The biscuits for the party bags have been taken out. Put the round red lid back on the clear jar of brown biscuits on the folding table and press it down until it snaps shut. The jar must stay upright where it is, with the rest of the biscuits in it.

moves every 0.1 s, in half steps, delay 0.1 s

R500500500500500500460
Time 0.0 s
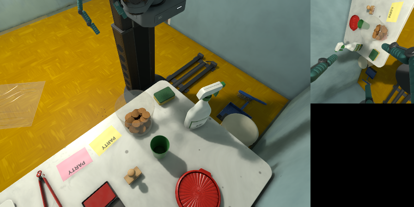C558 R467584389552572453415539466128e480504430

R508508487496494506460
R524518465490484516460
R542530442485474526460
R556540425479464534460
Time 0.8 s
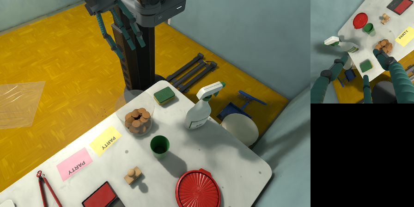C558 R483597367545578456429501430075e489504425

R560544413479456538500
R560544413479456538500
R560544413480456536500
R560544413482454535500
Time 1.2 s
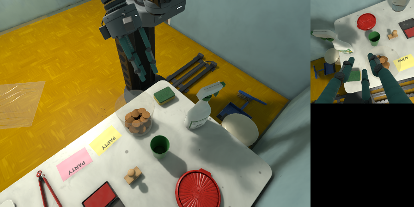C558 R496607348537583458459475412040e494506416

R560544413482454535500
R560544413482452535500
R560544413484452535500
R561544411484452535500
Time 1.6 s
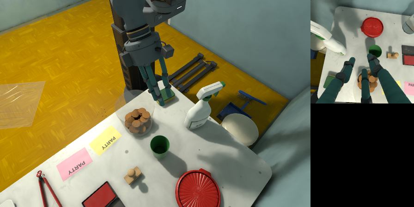C558 R509617330530587461500459409039e499511401

R561544411486450534500
R561542411488450533500
R561544411488450533500
R561546411488448533500
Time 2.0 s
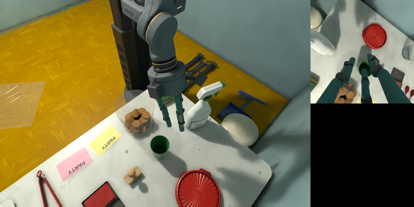C558 R522626311522591464542458420039e507521386

R559556416490446533500
R551568423491446532500
R539584433493448530500
R530596444495450529500
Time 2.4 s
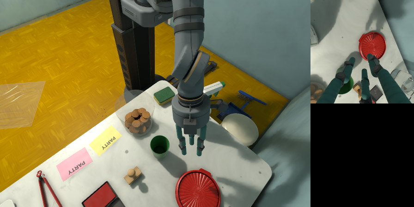C558 R532637296515593466575467442039e517537371

R518592458495456525500
R510576474495466518500
R501548485497480511500
R500520494
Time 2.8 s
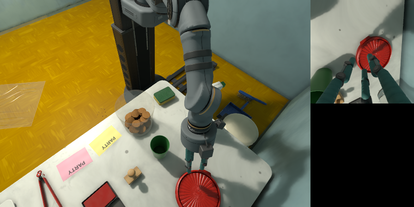C558 R537658287508594468594483472039e522558362

R497504499498498501500
hold
hold
R499508496
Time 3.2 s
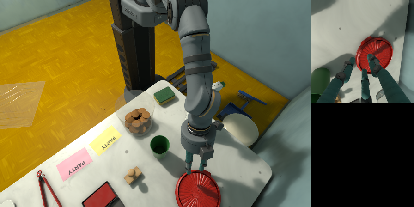C558 R537659287508594467595483474039e522560361

R499520492
R501538489
R504552486
R505550488
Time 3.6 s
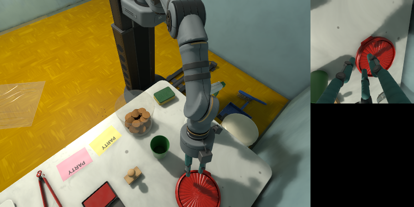C558 R537664285507594468595483474039e522565360

R501538491
R500522494
R501514496
R501510497
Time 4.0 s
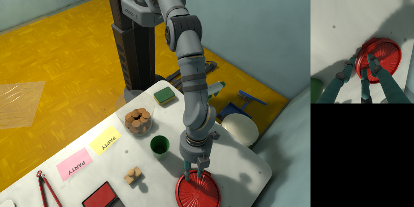C558 R537672283508594468595483474039e522575359

hold
hold
R500504500500500500490
R500504500500500500490
R501504502500500500490
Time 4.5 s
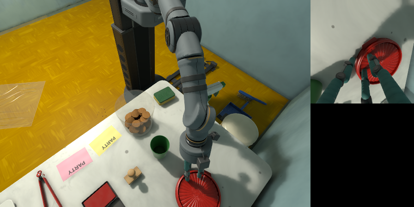C558 R537672283508594467595483474039e522576359

R499504503500500500464
hold
hold
hold
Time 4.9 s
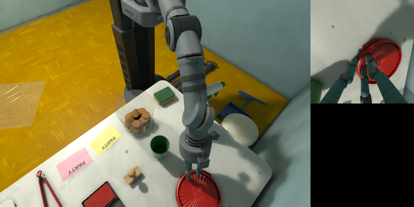C558 R537672283508594466595482474027e521575359

hold
hold
hold
R499480503
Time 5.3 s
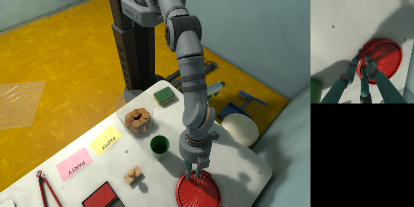C558 R537672283508594467595483474026e522576359

R497452503
R494420506
R490402509
R490396508
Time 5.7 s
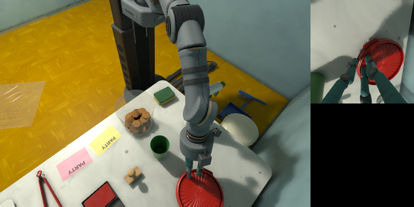C558 R537663284508594466595483474025e521566360

R492398509503500501500
R489398510
R485398513
R476402518501500502500
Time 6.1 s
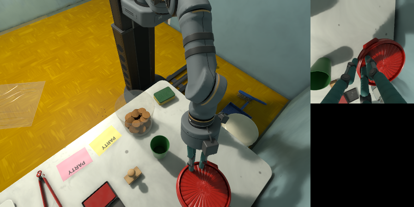C558 R535641286508594467595483474024e520549364

R467408528503502503500
R453424543504502505500
R439440553504500507500
R430460563506500506500
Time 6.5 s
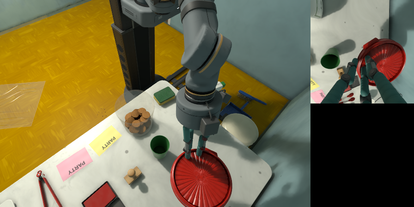C558 R528621291506594467595485473024e516535372

R425476566511502507500
R422488570514502506500
R420494572518500503500
R418500573521500501500
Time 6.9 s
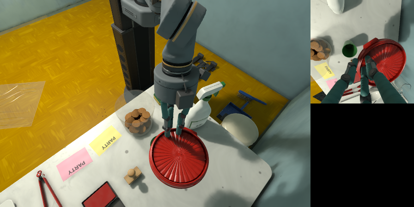C558 R512615305501596472596491472023e510524381

R424504569525500500500
R437506558523500499500
R453506543516500499500
R473502526510500499500
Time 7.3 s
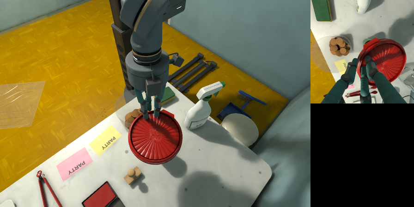C558 R497615319502599487596495471023e500520383

hold
hold
hold
R490506520498500501500
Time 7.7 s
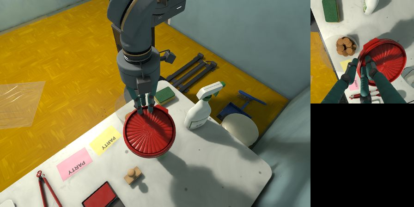C558 R493616323502600492596495471023e498520383

R479510545496500499500
R471512566493500498500
R466514578495500497500
R463518581496500499500
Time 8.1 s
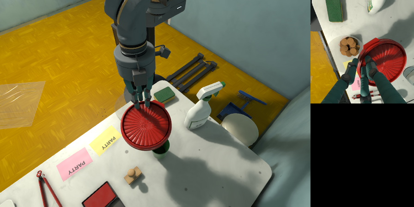C558 R489618331503599488596494471023e497516390

R461520582496500499500
R463526581497500499500
R466532576497500499500
R477536554
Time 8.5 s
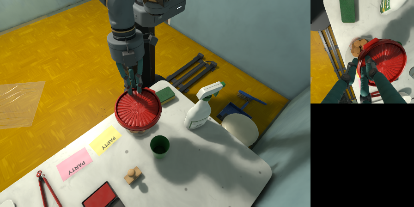C558 R481622348504599484596492472023e493510402

R488536529
R497532511504500501500
R501524502506500500500
R501516497516500503500
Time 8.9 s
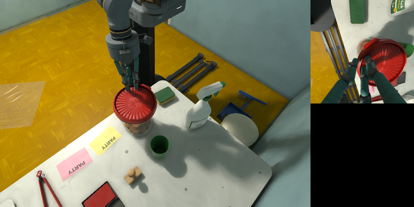C558 R478630356504599484596491472023e490510401

R501508497525500507500
R501506497525500507500
R499506498520500504500
hold
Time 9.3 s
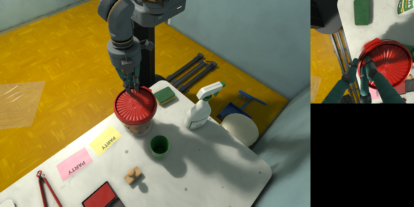C558 R478632355501600498596499471020e491514394

R501504502504500501500
hold
R501504502
hold
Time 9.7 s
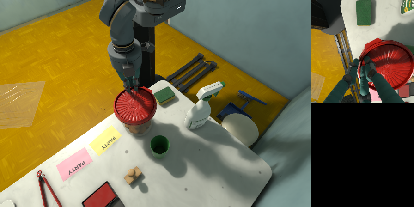C558 R478632355499600502596501471018e491515392

hold
R496504499504494499500
R493504498504486499500
R489504497503480497500
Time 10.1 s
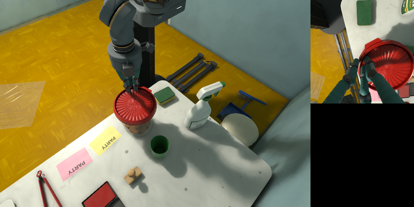C558 R478632355499600502596502473018e491515392

R488504495503474497500
R486504496501472497500
R487504494502470499500
R487502494504470499500
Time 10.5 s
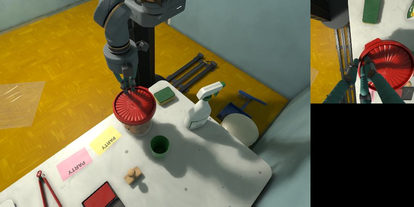C558 R475632354499600502599501489018e489516391

R487502494504470499500
R487504494502472499500
R492504494502480499500
R499502498500498500500
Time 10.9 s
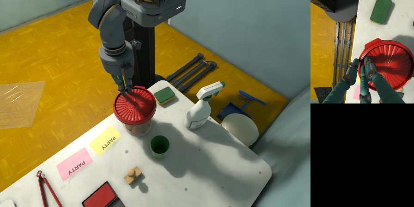C558 R472632352499600502599501510018e486516390

R508500506500514500500
R513500508500524500500
R513498508500526500500
R508498504
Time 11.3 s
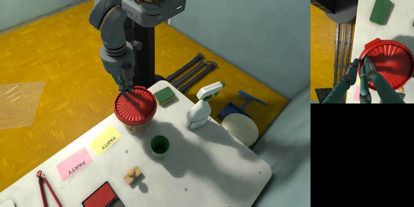C558 R472632353499600503600501506018e487516390

R503500501500504500500
hold
hold
hold
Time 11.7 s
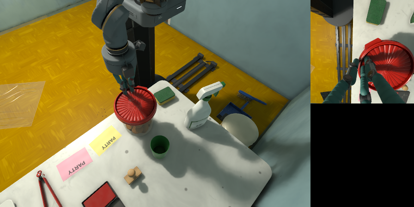C558 R474632354499600503600501497018e488516390

R498502501
R498506501497500499500
R500508500
R500508500497500499500
R500508500
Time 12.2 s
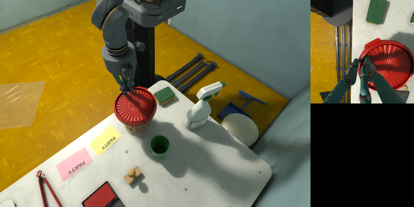C558 R474633354500600502600500497018e487516390

R500506500
R500500500
hold
hold
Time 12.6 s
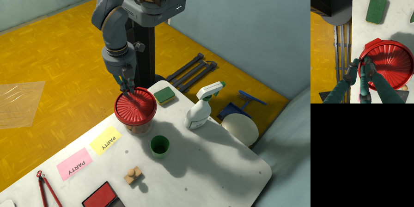C558 R474634354500600501600500497018e487516390

hold
hold
hold
R500500500500500500514
hold
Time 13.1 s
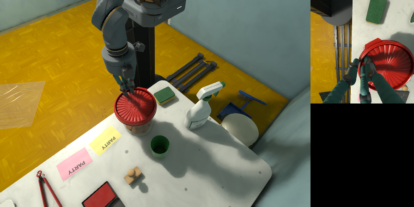C558 R474634354500600501600500497018e487516390

hold
hold
R500500500
R500488500
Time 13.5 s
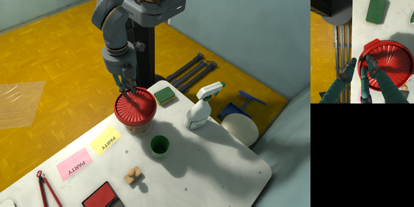C558 R474634354500600501600500497031e487516390

R503474495
R513474475
R523486455
R531498440498500501500
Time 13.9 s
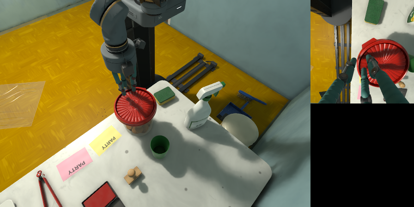C558 R475630352500600501600500497032e488515391

R532506437
R524514452
R514520470497500499500
R506522487
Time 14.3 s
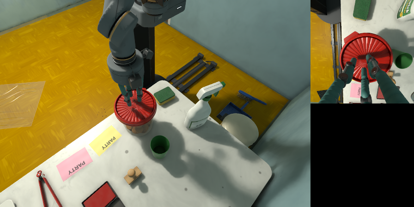C558 R481630341500600501600500497032e491520384

R503520497
R500516500
R500516500
R500522500
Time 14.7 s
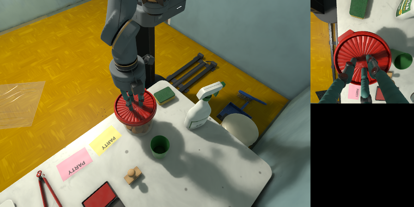C558 R482634338500600500600500497032e491522382

R500528500
R500528500
hold
hold
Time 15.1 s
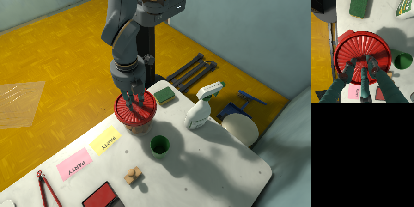C558 R482634338500600499600500497032e491522381

R500500500500500500540
R499468498496500499540
R498432494488500502540
R498406492482500502540
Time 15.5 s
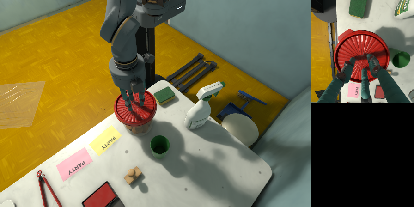C558 R482630337500600497600500497042e492521384

R499406485475500502540
R498418475473500502540
R496436476476500504540
R497454484482500502540
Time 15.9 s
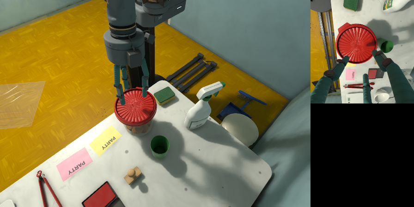C558 R482611334498598479600501497077e495511398

R499476492490500501540
R499494496496500501538
R499502498500500500500
hold
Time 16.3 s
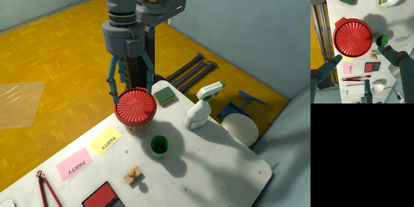C558 R481607332497596472600502497112e496509404

hold
R500500500
hold
hold
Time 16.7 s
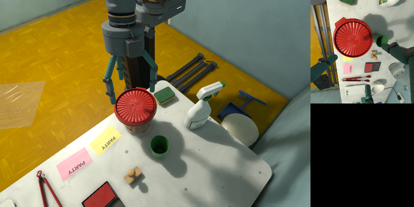C558 R481607332497596472600502497128e496509404

hold
hold
hold
hold
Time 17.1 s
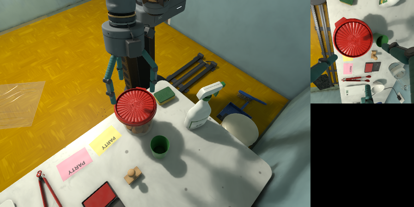C558 R481607332497596472600502497128e496509403

hold
hold
hold
hold
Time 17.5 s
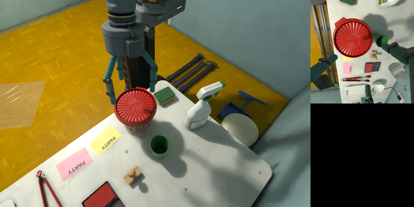C558 R481607332497596473600502497128e496509403

done
